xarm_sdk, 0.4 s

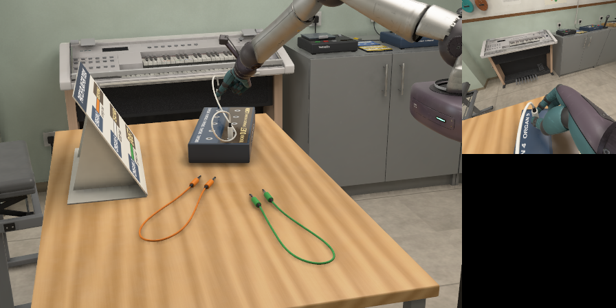R 504 -652 119, 57 -34 -75, -54 -84 -3, 1, tips 16 36 125, 16 59 126, 7 45 63, -10 43 56, -22 42 51. Base. Camera 872 1288 615, -19 -92 -34, -98 21 -3
arm.set_servo_cartesian([504.4, -652.0, 118.7, -177.6, -41.6, -34.1])
arm.set_gripper_position(7)
arm.move_thumb(15.8, 36.4, 124.6)
arm.move_index(15.6, 59.2, 125.6)
arm.move_middle(6.7, 45.1, 62.5)
arm.move_ring(-9.8, 42.9, 56.0)
arm.move_little(-22.4, 42.1, 50.9)
base.move(0.0, 0.0, 0.0)

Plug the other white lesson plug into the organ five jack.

arm.set_servo_cartesian([505.0, -650.5, 111.1, -179.8, -38.6, -32.7])
arm.set_gripper_position(0)
arm.move_thumb(17.1, 53.4, 118.7)
arm.move_index(18.0, 42.6, 119.5)
arm.move_middle(6.7, 45.1, 62.7)
arm.move_ring(-10.1, 43.3, 55.6)
arm.move_little(-22.1, 42.2, 51.0)
base.move(0.1, -0.1, 0.0)
